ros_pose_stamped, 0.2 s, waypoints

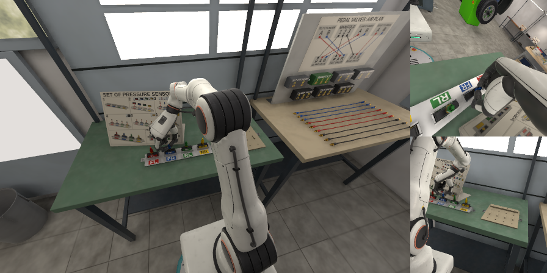R 560 164 917, 0 0 -100, -50 87 0, 0, tips 25 50 154, 26 81 156, 9 61 103, -14 57 91, -30 56 82. Base. Camera 20 132 1492, 68 -21 -70, -30 -95 0
pose: {position: {x: 0.5602, y: 0.1638, z: 0.9171}, orientation: {x: -0.258, y: 0.966, z: 0.001, w: 0.000}}
gripper: {position: 0.0000}
thumb: {thumb_x: 0.0248, thumb_y: 0.0502, thumb_z: 0.1539}
index: {index_x: 0.0258, index_y: 0.0809, index_z: 0.1558}
middle: {middle_x: 0.0094, middle_y: 0.0613, middle_z: 0.1025}
ring: {ring_x: -0.0138, ring_y: 0.0572, ring_z: 0.0913}
little: {little_x: -0.0302, little_y: 0.0558, little_z: 0.0823}
base: {forward: 0.0000, left: 0.0000, turn_left: 0.000}

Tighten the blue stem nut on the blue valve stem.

pose: {position: {x: 0.5601, y: 0.1638, z: 0.9173}, orientation: {x: -0.254, y: 0.967, z: 0.001, w: 0.000}}
thumb: {thumb_x: 0.0258, thumb_y: 0.0612, thumb_z: 0.1499}
index: {index_x: 0.0278, index_y: 0.0709, index_z: 0.1519}
middle: {middle_x: 0.0094, middle_y: 0.0613, middle_z: 0.0975}
ring: {ring_x: -0.0138, ring_y: 0.0572, ring_z: 0.0873}
little: {little_x: -0.0292, little_y: 0.0568, little_z: 0.0783}
base: {forward: 0.0000, left: 0.0001, turn_left: 0.000}
